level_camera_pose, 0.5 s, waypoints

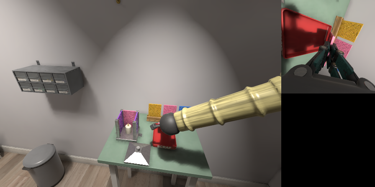R 146 468 553, 12 64 76, 10 -77 63, 5. Base. Camera 588, 0 44 90, 100 0 0
R536617388512564576510423563005 B500500500

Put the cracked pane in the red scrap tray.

R536625388513564576510423563017
